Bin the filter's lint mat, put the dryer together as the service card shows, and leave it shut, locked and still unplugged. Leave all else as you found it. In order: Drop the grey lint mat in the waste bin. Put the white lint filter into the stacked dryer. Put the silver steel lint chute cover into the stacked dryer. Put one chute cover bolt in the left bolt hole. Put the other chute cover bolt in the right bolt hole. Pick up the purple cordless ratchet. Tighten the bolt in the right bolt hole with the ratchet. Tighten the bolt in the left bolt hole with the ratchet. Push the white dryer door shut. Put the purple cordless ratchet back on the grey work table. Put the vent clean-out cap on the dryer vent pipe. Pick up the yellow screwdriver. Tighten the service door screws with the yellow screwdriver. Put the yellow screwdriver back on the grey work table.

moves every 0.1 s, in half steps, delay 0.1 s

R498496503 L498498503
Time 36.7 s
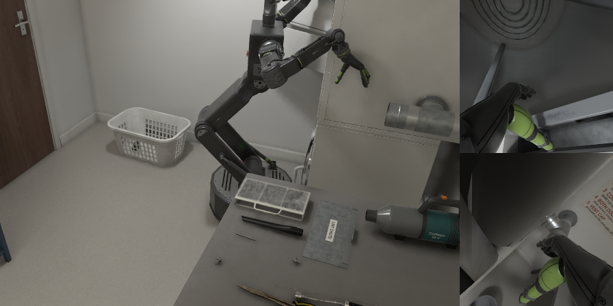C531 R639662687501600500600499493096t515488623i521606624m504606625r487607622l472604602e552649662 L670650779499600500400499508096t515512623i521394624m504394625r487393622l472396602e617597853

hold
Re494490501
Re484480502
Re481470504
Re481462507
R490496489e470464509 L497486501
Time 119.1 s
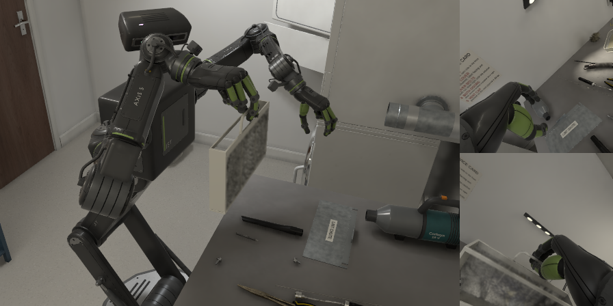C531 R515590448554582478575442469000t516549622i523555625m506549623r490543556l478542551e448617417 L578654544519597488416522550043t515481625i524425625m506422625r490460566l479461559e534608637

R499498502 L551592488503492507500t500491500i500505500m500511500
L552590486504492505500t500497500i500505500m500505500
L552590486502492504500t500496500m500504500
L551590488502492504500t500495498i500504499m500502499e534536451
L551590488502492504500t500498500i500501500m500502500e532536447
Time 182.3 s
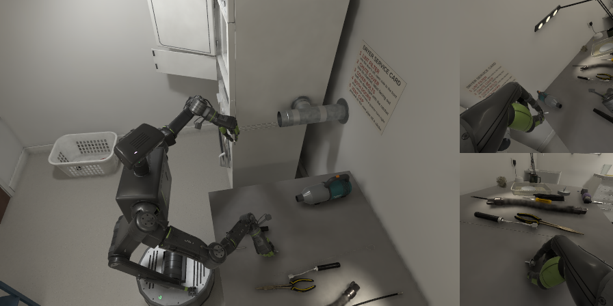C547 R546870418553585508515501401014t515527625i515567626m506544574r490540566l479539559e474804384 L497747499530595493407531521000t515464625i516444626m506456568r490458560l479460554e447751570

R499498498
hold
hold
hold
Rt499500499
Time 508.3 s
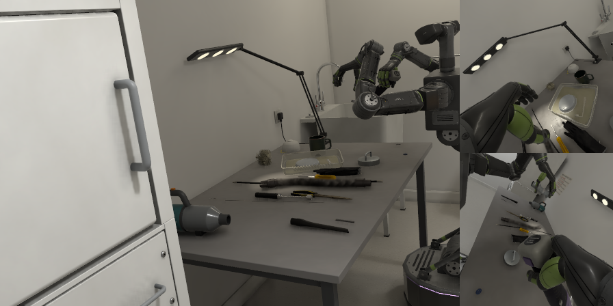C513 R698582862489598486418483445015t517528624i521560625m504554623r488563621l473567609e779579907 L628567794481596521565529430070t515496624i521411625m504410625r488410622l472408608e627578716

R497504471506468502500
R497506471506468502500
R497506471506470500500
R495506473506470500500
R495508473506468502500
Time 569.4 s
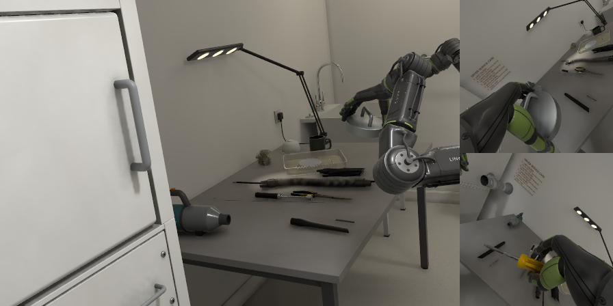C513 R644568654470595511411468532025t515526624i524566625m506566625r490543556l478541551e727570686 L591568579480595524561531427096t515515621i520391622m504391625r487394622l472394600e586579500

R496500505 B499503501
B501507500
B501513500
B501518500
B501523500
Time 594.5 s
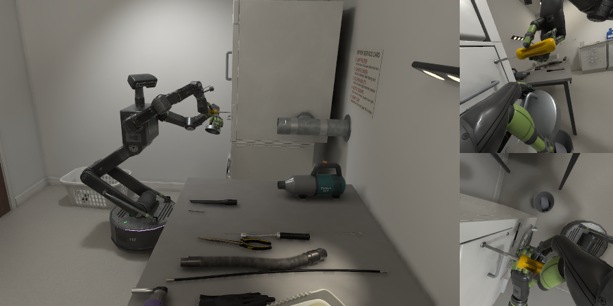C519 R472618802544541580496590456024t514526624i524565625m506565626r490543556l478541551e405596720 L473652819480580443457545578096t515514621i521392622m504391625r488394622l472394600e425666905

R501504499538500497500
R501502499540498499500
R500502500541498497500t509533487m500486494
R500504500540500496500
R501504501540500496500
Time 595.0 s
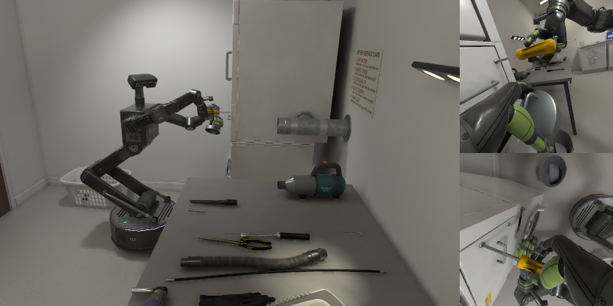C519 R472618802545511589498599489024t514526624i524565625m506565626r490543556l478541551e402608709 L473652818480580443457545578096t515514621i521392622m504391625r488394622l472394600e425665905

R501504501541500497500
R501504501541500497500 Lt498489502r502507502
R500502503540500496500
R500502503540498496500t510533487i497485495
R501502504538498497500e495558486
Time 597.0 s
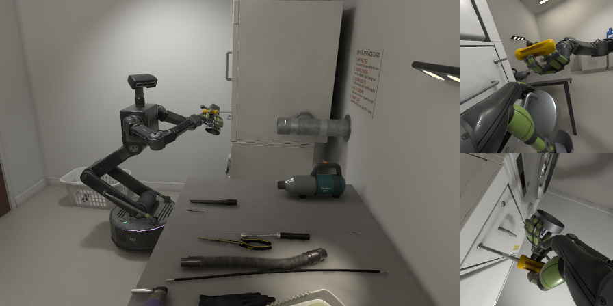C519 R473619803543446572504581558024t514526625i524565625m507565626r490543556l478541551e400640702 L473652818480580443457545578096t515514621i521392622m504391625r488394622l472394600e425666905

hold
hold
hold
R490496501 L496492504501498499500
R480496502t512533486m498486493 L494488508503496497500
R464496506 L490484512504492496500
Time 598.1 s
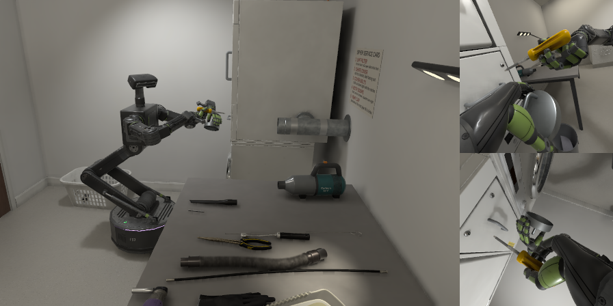C519 R461612803544454577503587550022t524528624i523568625m505563625r490543556l478541551e393626697 L470647823489584447448541575096t515514621i521392622m504391625r488394622l472394600e423662912

R499418499462500503500e503408521 L487480518506488497500
R499420496462502503500t496529489i498480494e505414528 L487480518506488497500
R499424496462502503500e502412534 L488478517507488496500
R497430497462502503500t497529489m499487495e503414541 L487478515507488496500
R496436498462500503500e504424545 L487480515506488497500
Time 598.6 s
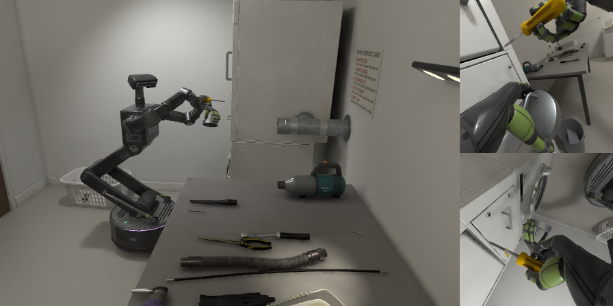C519 R460593803545485588500599517023t519528624i524568625m506565625r490543556l478541551e393602704 L467642828498587451441538571096t515514621i521392622m504391625r488394622l472394600e421657917

R497448500462500503500 L488480517506486497500
R499460499463502501500 L487480515506486497500
R499470499463502501500 L487478515506488497500
R497480500465500503500 L487478515506488497500
R497490500463500504500 L487478515509488497500
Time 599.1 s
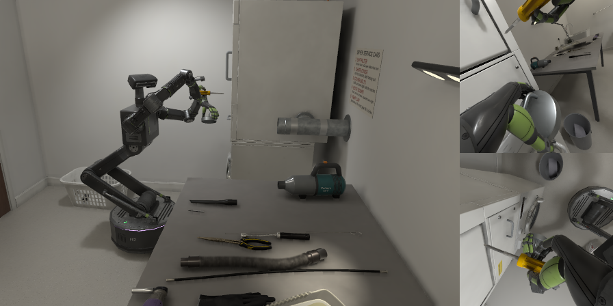C519 R460585803545518588497598481023t516528624i524567625m506566626r490543556l478541551e395587718 L464637832506590456433536565096t515514621i521392622m504391625r488394622l472394600e420652921

R497500500462502503500i497482494m500485493 L487480515509488497500
R496504501463502501500 L487480515506488497500
R496508501463500501500 L487480515506488497500
R496510501462500503500 L487478515507488496500
R496516501462502503500e498470551 L487478515507488496500
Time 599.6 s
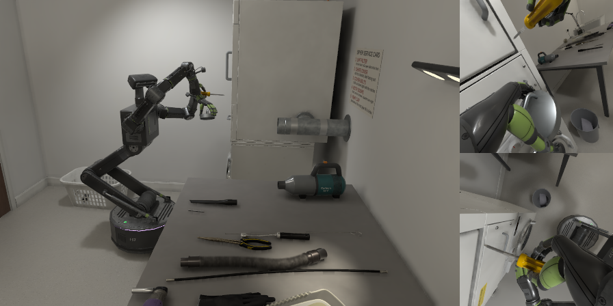C519 R460588803544549576495585448023t516528624i524567625m506565626r490543556l478541551e396578731 L462633837513592463427534559096t515514621i521392622m504391625r488394622l472394600e419647923

R496522501463502501500e498474548 L487480515506488497500
R496530501463500501500 L485480514506488497500
R496542501462500503500 L487480512506488497500
R496554501462500503500e496482542 L487478512509486497500
R497562503465500503500e493482542 L488478514509486497500
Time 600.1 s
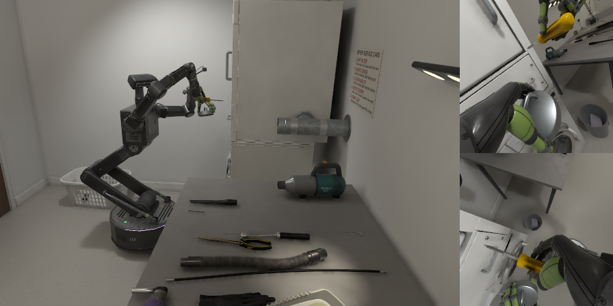C519 R459600803542573554493562422023t516528624i524567625m506565626r490543556l478541551e396573743 L459628842519594471421532552096t515514621i521392622m504391625r488394622l472394600e419641924

R494570503465500503500 L485478514506488497500
R496582501462502503500 L485480514506488497500
R497594503462502503500 L488480514507488496500
R496598504463500501500t501529489 L487480512509488497500
R496600504463500501500e525514556 L487480512507488499500
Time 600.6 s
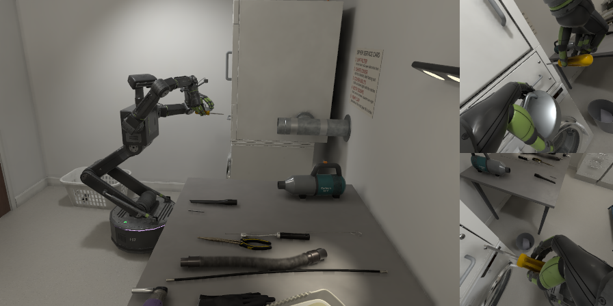C519 R459625804541588525491531405023t516528624i524567625m506565626r490543556l478541551e400574754 L456623846525595479416531544096t515514621i521392622m504391625r488394622l472394600e420635924

R497600503465500503500e535528558 L487478512506488497500
R507584502470500503500e551548543 L487480512506488497500
R520564501477500502500e554560529 L488482511506488497500
R531534498487500501500e543554514 L490484507506492497500
R534510496e532542505 L491488505504494499500
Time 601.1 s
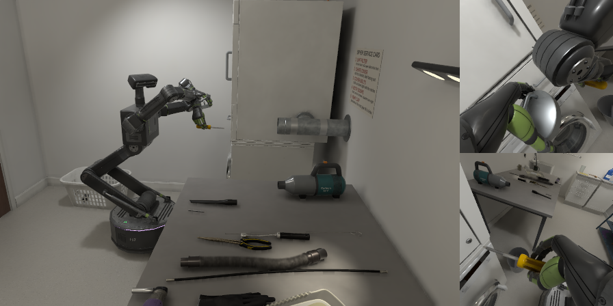C519 R463645803539592502491506401023t515528624i524566625m506565626r490543556l478541551e412586764 L454619850528595487412531537096t515514621i521392622m504391625r488394622l472394600e420630923

R521498497e517522501 L493490501t497489502i500507502m501509501r501506501
L494494500501498499500
hold
hold
hold
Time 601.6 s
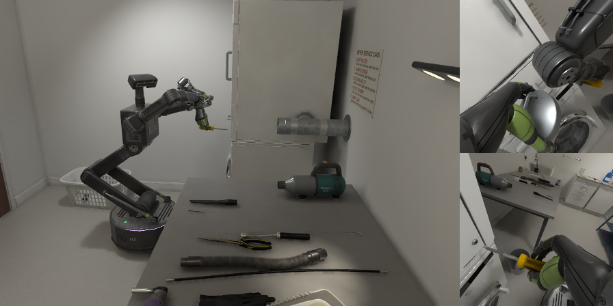C519 R466645803539592502491506401023t515528624i524566625m506565626r490543556l478541551e414588764 L453618851529595488412531535096t515514621i521392622m505391625r488394622l472394600e421629923

hold
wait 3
R507492496
R517490495e508512500
R517492495e513518499
R513496496e510516499
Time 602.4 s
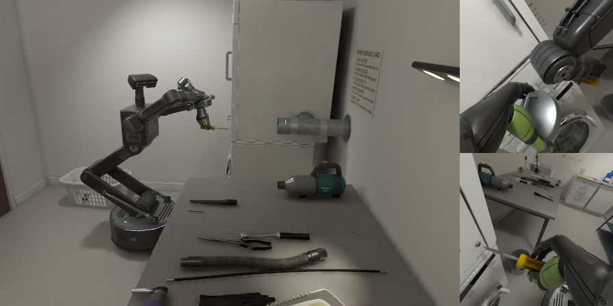C519 R469644803538592502491506401023t515528624i524566625m506565626r490543556l478541551e415590764 L453618851529595488412531535096t515514621i521392622m505391625r488394622l472394600e421628923

Re506510500
hold
R499496499
hold
hold
hold
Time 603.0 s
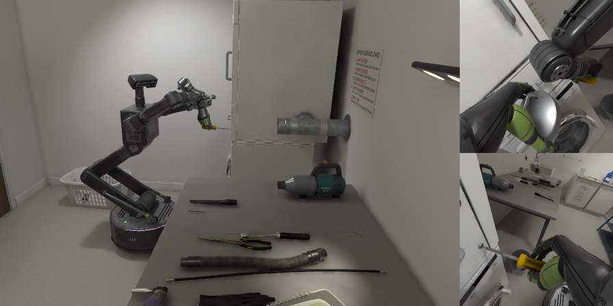C519 R470644802539592502491506401023t515528624i524566625m506565626r490543556l478541551e416592763 L453618851529595488412531535096t515514621i521392622m505391625r488394622l472394600e421629923

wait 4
Re507510499
R500498500
R501498499e509516497
R501496499e509516497
Re509514497
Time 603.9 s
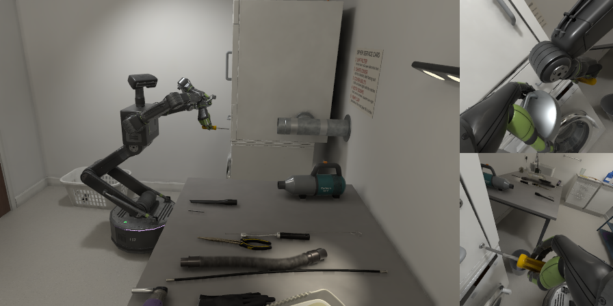C519 R471644803539592502491506401023t515528624i524566625m506565626r490543556l478541551e418595763 L453618851529595488412531535096t515514621i521392622m505391625r488394622l472394600e421629923

R500496497
R503498497e507514499
L499498499
hold
hold
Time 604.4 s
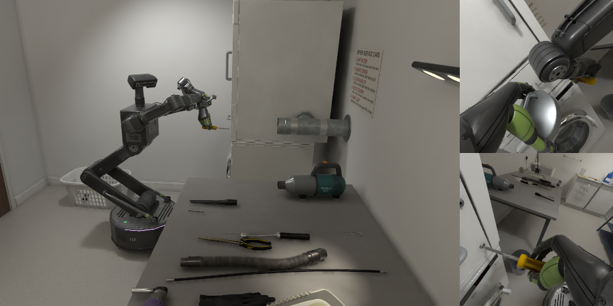C519 R471644803538592502491506401023t514528624i524566625m506565626r490543556l478541551e419597762 L453618851529595488412531535096t515514621i521392622m505391625r488394622l472394600e420629923

hold
hold
R499498499
R496498498 Lt498489502i498507502m499510501r502506502
R496496496
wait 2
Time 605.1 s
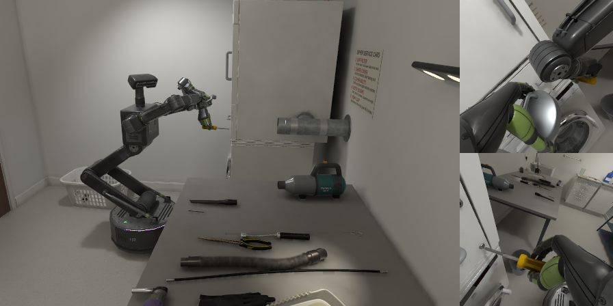C519 R471644802539592502491506401023t514528624i524566625m506565626r490543556l478541551e419597762 L454618851529595488412531535096t516514621i520392622m504392625r488394622l472394600e421629923

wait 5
Rt504530489
hold
hold
R497496497
R499496496
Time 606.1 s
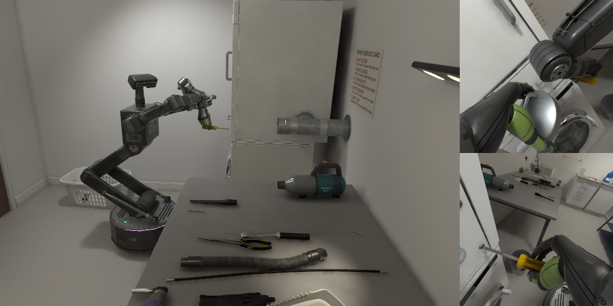C519 R471644802539592502491506401023t515527624i524566625m506565625r490543556l478541551e419597762 L453618851529595488412531535096t516514621i520392622m504392625r488394622l472394600e421629923

hold
Lt496489502i500507502m501509501r502506501
R497498497
hold
hold
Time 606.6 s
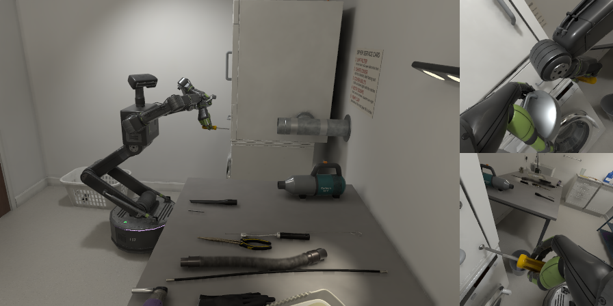C519 R471644802539592502491506401023t515527624i524566625m506565625r490543556l478541551e419597761 L453618851529595488412531535096t515514621i521392622m505391625r488394622l472394600e420629923

hold
R500496497
hold
R500498497
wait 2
R499496499
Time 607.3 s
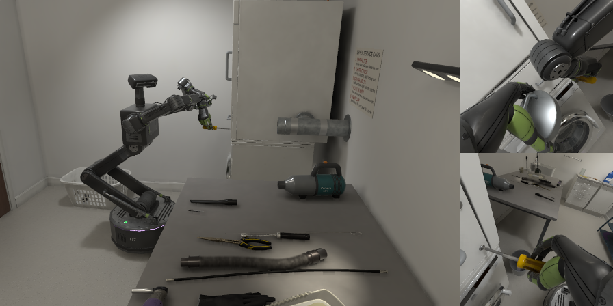C519 R472644802539592502491506401023t515527624i524566625m506565625r490543556l478541551e419597761 L453618851529595488412531535096t515515621i521392622m505391625r488394622l472394600e420629923

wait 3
R499498499
R501498499
R503498497 Lt498489502
hold
R502496496
hold
hold
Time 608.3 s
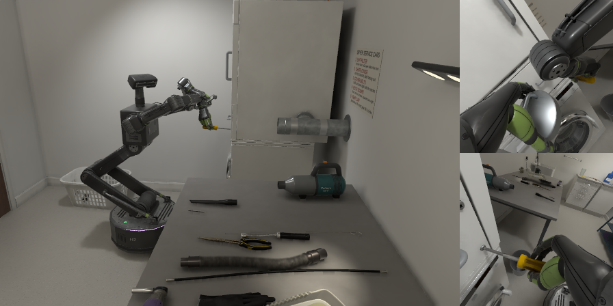C519 R472644802538592502491506401023t514527624i524566625m506565625r490543556l478541551e419597762 L453618851529595488412531535096t515514621i521392622m505391625r488394622l472394600e421629923

R501498499
Rt506530489
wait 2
R500498494511500498500e495490486
R502500493523500498500e489480467
R502500490530500497500e486478456
R502500490534500496500e485484448
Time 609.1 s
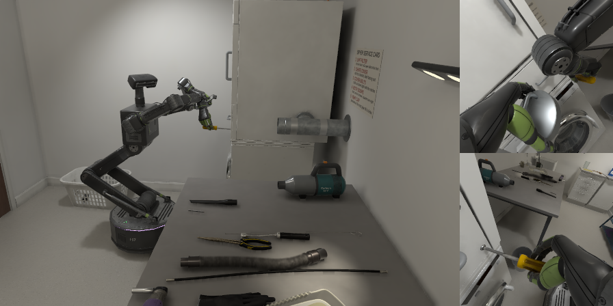C519 R472645802539591512491516402023t514527624i524565625m506565625r490543556l478541551e417594756 L453618851529595488412531535096t515514621i521392622m505391625r488394622l472394600e421629923

R500502492537500496500e488496440
R502502493538500497500
R502502493538500497500
R502504493538500497500
R500504494538498497500e485510440
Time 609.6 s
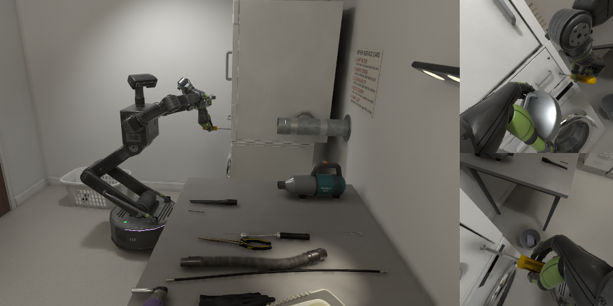C519 R472645801542582539492547412023t513526624i524565625m506564625r490543556l478541551e415597740 L453618851529595488412531535096t515514621i521392622m505391625r488394622l472394600e420629923

R500504494538498497500e475494447
R500502494538500497500e471490448
R500502494538500497500t508532488e475500447
R500502494538500497500e479514445
R500504494538498497500 Lt499489502i498507502
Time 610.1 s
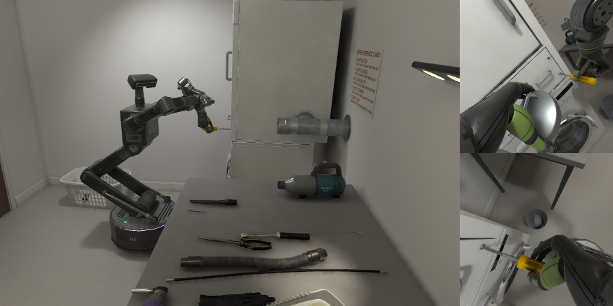C519 R472646801544563564493573432024t514526625i524565625m506564625r490543556l478541551e409596726 L453618851529595488412531535096t515514621i521392622m505391625r488394622l472394600e420629923

R502506496538498497500e484536444
R501504499538500497500
R501504499534500498500
R500502497528498498500
R500500497518500499500
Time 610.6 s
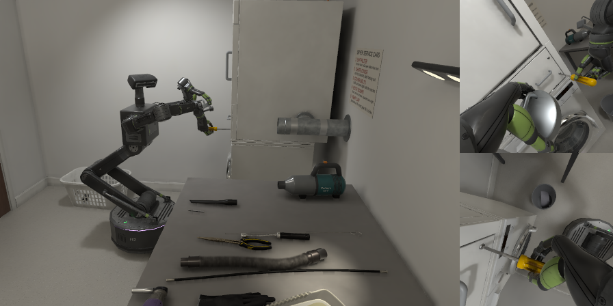C519 R472647801544540580495591458024t514526624i524565625m506564625r490543556l478541551e406606714 L453618851529595488412531535096t516514621i521392622m504391625r488394622l472394600e420629923

R500498500
R501496501504500499500
hold
Lt496489502i499507502
hold
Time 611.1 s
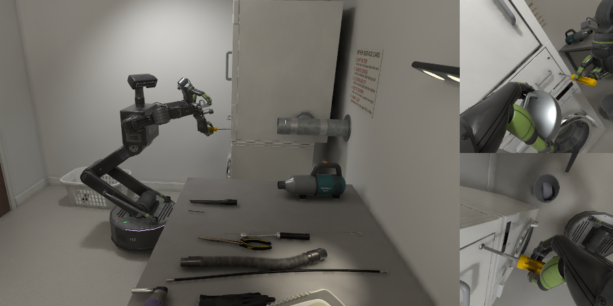C519 R472647801545535582496593463024t514526625i524565625m506564625r490543556l478541551e405607713 L453618851529595488412531535096t516514621i521392622m504391625r488394622l472394600e420629923

R500498500503500500500
R500500500513500499500
R500502500523500498500
R500504500531500498500
R500504500537498499500
R500504503538498497500t509533487i497485495m499487495
